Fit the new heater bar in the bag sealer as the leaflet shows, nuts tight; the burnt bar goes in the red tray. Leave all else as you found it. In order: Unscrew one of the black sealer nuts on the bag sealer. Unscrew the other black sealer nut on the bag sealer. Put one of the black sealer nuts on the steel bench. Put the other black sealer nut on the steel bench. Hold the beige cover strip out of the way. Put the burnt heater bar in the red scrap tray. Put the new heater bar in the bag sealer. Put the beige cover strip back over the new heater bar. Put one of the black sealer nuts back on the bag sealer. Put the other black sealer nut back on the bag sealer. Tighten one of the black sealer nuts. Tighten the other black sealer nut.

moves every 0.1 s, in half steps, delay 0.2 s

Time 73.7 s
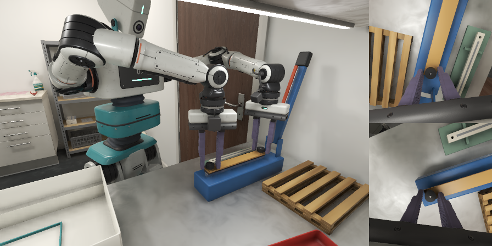C518 R520576374500600500600500492036e449489356 L569575401500600500429500570036e541496469

R500500500500610498500 L500502500500610500500
R500500500500612500500e503478516 L500500500500610500500
R500500500500604500484 L500500500500604500484
R500498500500566500500 L500500502500568500500
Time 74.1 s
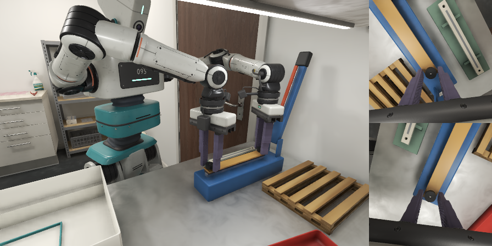C518 R520576374501600500561500421036e450484358 L569575401500600500504500600036e542498470

R500498500500518500500 L500500500500518500500
R500500500500460500500 L500500500500458500500e498490496
R500502500500412500500 L500500500500412500500
R500502500500392500500 L500498500500394500500
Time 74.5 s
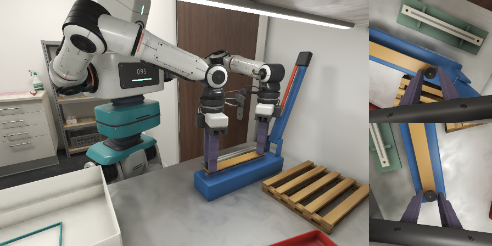C518 R520575374500600500516500401035e451481360 L569575401500600500551500586036e543499471

R500502500500388500500 L500498500500390500500
R500502500500388500500e497516490 L500498500500388500500
R500502500500390500500 L500498500500388500500
R500502500500390500500 L500498500500390500500
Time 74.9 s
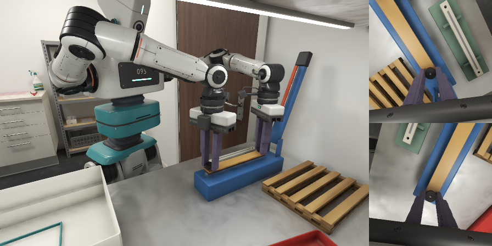C518 R520575374500600500578500438025e450486357 L569576401500600500480500598026e542497470

R500502500500388500500 L500498500500390500500e493484495
R500502500498388500500 L500498500500388500500
R500502500498396500511 L500498500500396500510
R500502500500434500500 L500498500500434500500
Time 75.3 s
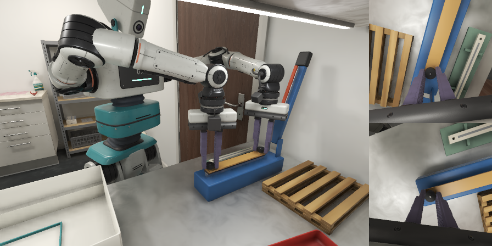C518 R519575374500600500596500527025e449490355 L569576401500600500409500542026e541494469

R500502500500480500500 L500498500500480500500
R500502500500540500500e503488506 L500500500500540500500
R502500500500588500500 L502502500500588500500
R502498500500608500500 L500502500500608500500
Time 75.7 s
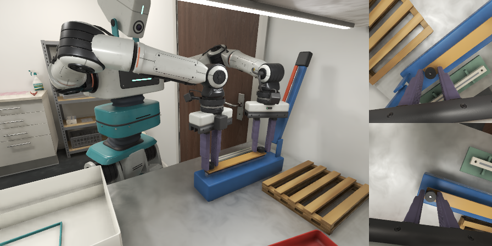C518 R519575374500600500579500561037e449492354 L569575401500600500400500504036e540493469

R500498500500612500500 L500500500502610500500
R500500500500612500500e501480510 L500500500502612500500
R500500500500610500500 L498500500500612500500
R500500500500610498500 L500500500500612500500
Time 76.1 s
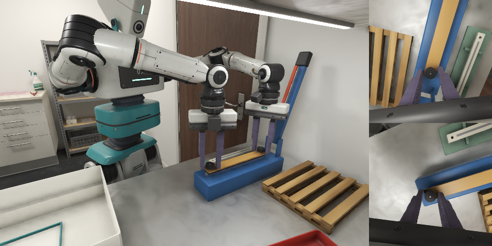C518 R520575374500600500600500492036e449488356 L569575401500600500428500570036e541496470

R500500500500612498500e501478512 L500500500500610500500e500504500
R500500500502612500500 L500500500500610500500
R500498500502604500484 L500500500500604500484
R500500500500566500500 L500502500500566500500
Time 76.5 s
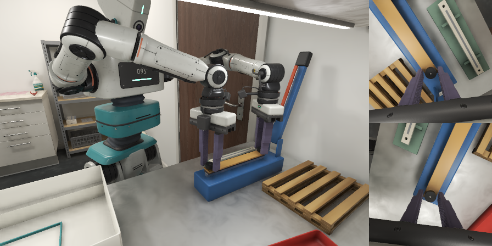C518 R520576374500600499561499421036e450484358 L569575401500600500504500600036e542497470

R500500500500518500500 L500500500500518500500
R500500500500458500500 L500500500500460500500
R500500500500412500500e497512490 L500500500500414500500
R500500500500394500500 L500500500500392500500
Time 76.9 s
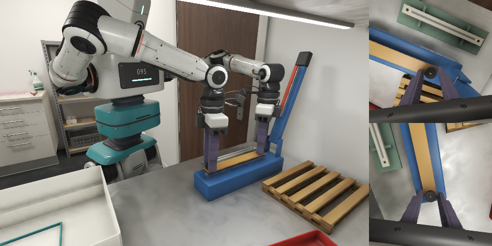C518 R520575374500600500516500401036e450482360 L569575401500600499551500586035e542498471

R500500500500390500500 L500500500500388500500
R500500500500388500500 L500500500500388500500e495488490
R500500500500388500500 L500500498500390500500
R500500500500390500494e497514492 L500500498500390502500
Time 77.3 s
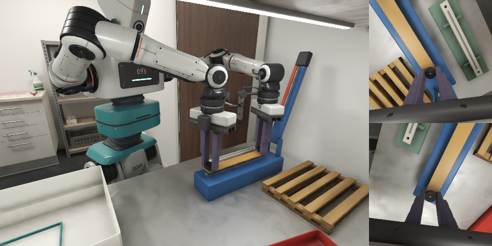C518 R520575374500600500578500438026e450486357 L569575401500600500480500598026e542497470

R500500500500390500500 L500500498500388502500
R500500500500388500500 L500500498500388500500
R500500500500396500500 L500500498500396500500
R500500500500436500500 L500500498500436500500
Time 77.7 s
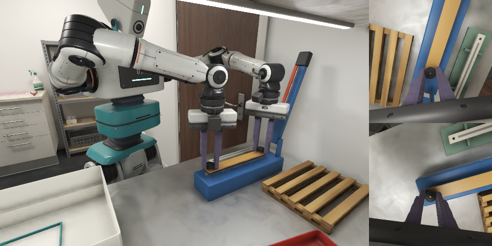C518 R519575374500600500599500516026e449489355 L569575401500600500414500551026e541495469

R500500500500476500500 L500500498500478500500
hold
L500500498500500500500
hold
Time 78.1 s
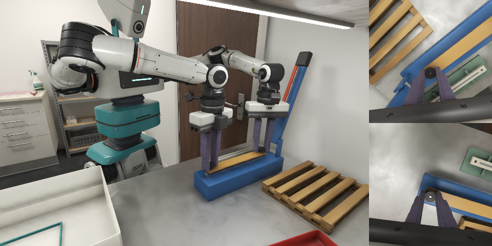C518 R519575374500600500579500562026e449492354 L569575401500600500400500503026e541494469

hold
R502500500500500500510 L500500498500500500511
R502500500500506500500 L500500498500506500500
R502500500500544500500e501486506 L500500498500544500500
R500500500500586500500 L500500498500588500500
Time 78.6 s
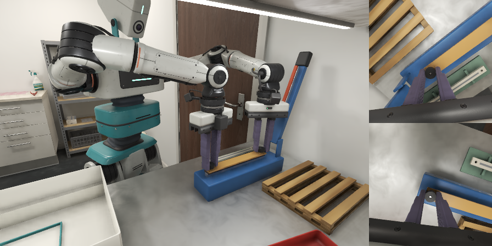C518 R519575374500600500579500561026e449492354 L569575401500600500400500504026e541494469

R500500500500606500500 L500500498500610500500
R500500500500612500500 L500500498500614500500e502506500
R500500498500612500500 L500500498500612500500
R500500500500610500500e503478512 L500500498500610500500
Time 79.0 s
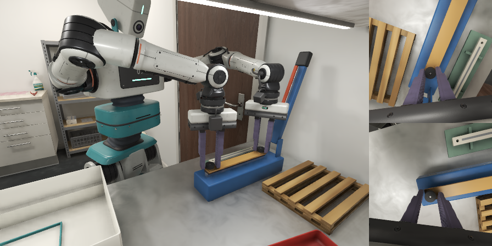C518 R520575374500600500600500503036e449489355 L569575401500600500422500562026e541495470

R500500500500610500500 L500502502502610500500
R500500500500612500500 L500500502502612500500
R500500500500612498500 L500500500500612500500
R500500500500604498484 L500500500500604500484
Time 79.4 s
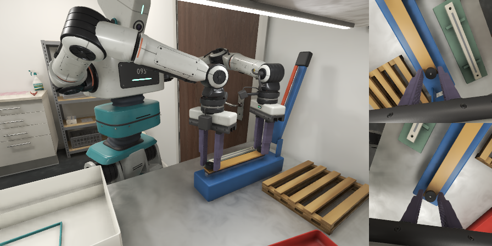C518 R520575374500600500569500428036e450485358 L569575401500600500494500600037e542497470

R500500500500566500500e503484512 L500500502500566500500
R500500500500518502500 L500500500500518500500
R502498500500460500500 L500500500500460500500
R500500500500412500500 L500500500500412500500e497492494
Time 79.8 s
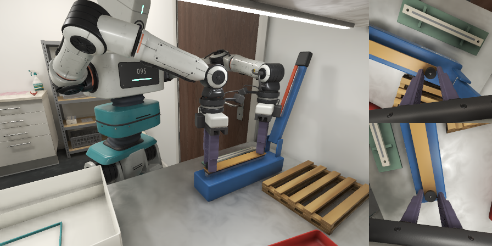C518 R520575374500600500516500401034e450482360 L569575401500600500552500586027e543499471

R500500500500392500500 L500500500500392500500
R500500500500390500500 L500500500500388500494
R500500500500388500500 L500500500500388500500e496490496
R500500500500388500500 L500500500500390500500
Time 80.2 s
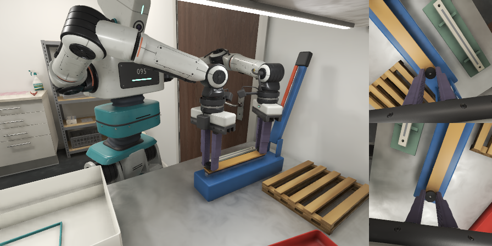C518 R520575374500600500571500430025e450484358 L569575401500600500491500600026e542497470

R500500500500390500500e497512492 L500500500500390502500
R500500500500390500500 L500500500500388502500
R500500500500388500500 L500500500500388500500
R500500500500396500511 L500500500500396500510e493486495
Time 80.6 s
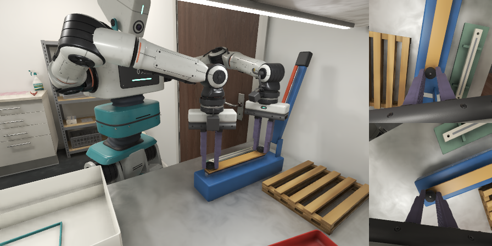C518 R519575374500600500600500506025e449488356 L569575401500600500420500560026e541496470

R500500500500434500500 L500500500500434500500
R502500500500480500500 L500500500500482500500
R502500500500540500500 L500500500500540500500
R500500500500588500500e503480510 L500500500500586500500
